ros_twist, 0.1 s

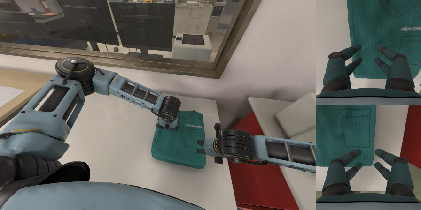R 335 -160 156, 24 1 -97, 6 -100 0, 29, tips 19 -22 131, 19 23 131, -19 23 131, -19 -23 131. L 410 42 156, 24 2 -97, 6 -100 0, 30, tips 19 23 131, 19 -23 131, -19 -23 131, -19 23 131. Base. Head 15 50. Camera 128 19 659, 62 17 -77, 26 -97 0

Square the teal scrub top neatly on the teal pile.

right_twist: {linear: {x: 0.000, y: 0.000, z: 0.000}, angular: {x: 0.00, y: 0.00, z: 0.00}}
right_gripper: {position: 0.029}
right_thumb: {thumb_x: 0.000, thumb_y: 0.000, thumb_z: 0.000}
right_index: {index_x: 0.000, index_y: 0.000, index_z: 0.000}
right_middle: {middle_x: 0.000, middle_y: 0.000, middle_z: 0.000}
right_ring: {ring_x: 0.000, ring_y: 0.000, ring_z: 0.000}
left_twist: {linear: {x: -0.060, y: 0.056, z: 0.002}, angular: {x: 0.00, y: 0.00, z: 0.00}}
left_gripper: {position: 0.030}
left_thumb: {thumb_x: 0.000, thumb_y: 0.000, thumb_z: 0.000}
left_index: {index_x: 0.000, index_y: 0.000, index_z: 0.000}
left_middle: {middle_x: 0.000, middle_y: 0.000, middle_z: 0.000}
left_ring: {ring_x: 0.000, ring_y: 0.000, ring_z: 0.000}
cmd_vel: {linear: {x: 0.000, y: 0.000}, angular: {z: 0.00}}
head: {pan: 0.00, tilt: 0.00}
